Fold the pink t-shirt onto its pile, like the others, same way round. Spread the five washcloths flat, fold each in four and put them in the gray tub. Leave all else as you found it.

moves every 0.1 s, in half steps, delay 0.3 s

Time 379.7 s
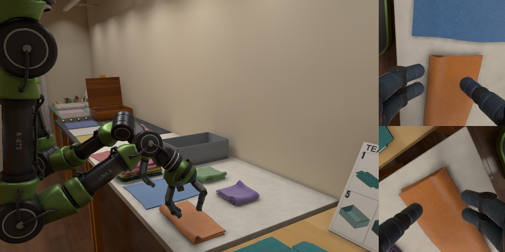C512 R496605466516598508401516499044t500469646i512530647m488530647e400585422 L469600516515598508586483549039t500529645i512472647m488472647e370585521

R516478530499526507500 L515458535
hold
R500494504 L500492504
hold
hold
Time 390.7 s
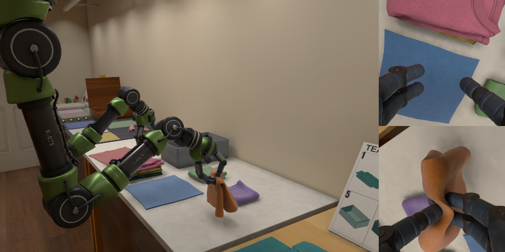C512 R518596496536592518411539479001t500493641i512511645m488511644e418585435 L453589585506600504572493569040t500529645i512472647m488472647e375584536

R514530508512494468500
R497532499512496475500m500480490
R479536491508496485500
R468536483506498490500t500522487
R463538482
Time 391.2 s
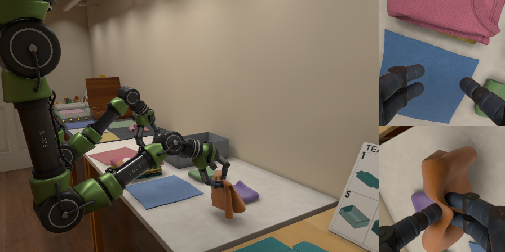C512 R522601498551582526421557475001t500492641i512511645m488511644e412586430 L453589585506600504572493569040t500529645i512472647m488472647e375584536

R462536480
R459534479
R461532478
R459532479
R461532478498500501500
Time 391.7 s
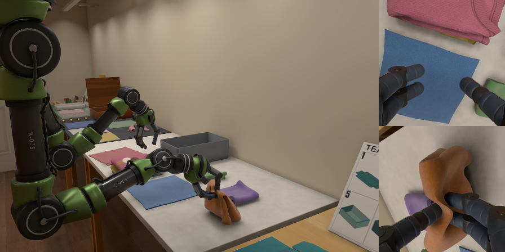C512 R515609494554579529424561476001t500492641i512511645m488511644e403586423 L453589585506600504572493569040t500529645i512472647m488472647e375584536

R459532479
R462530480498500501500
R459530479499500503500
R462528480497500504500
R459526479
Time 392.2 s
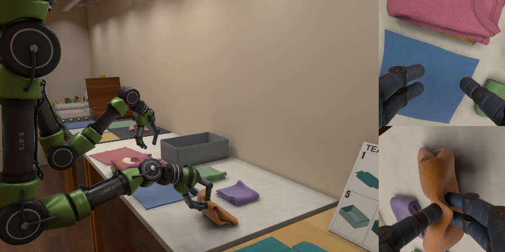C512 R507616490554580528424560476001t500492641i512511645m488511644e395585417 L453589585506600504572493569040t500529645i512472647m488472647e375584536

R460526481497500504500
R462524480
R474516485
hold
hold
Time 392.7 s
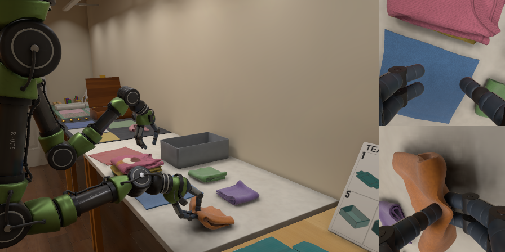C512 R499622485551581527422557475001t500492641i512511645m488511644e389583411 L453589585506600504572493569040t500529645i512472647m488472647e375584536

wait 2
R492504498
R487508493m500480491
R481512490t500515492i500484493m500485494
R481510490t500501500i500497499m500497499
R485506492498500501500t500491504i500505502m500505502
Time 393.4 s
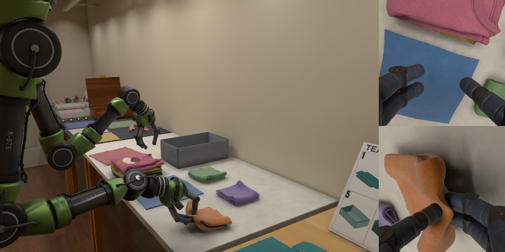C512 R497623484551582527422557475001t500492641i512511645m488511644e387582410 L453589585506600504572493569040t500529645i512472647m488472647e376584536

R490502494499500503500t500487504i500508501m500509501
R494498497t500487503i500509501m500509501
R494498497499500503500t500491502
R494496497t500496500m500504500
R494496497499500503500t500497500i500504500m500504500
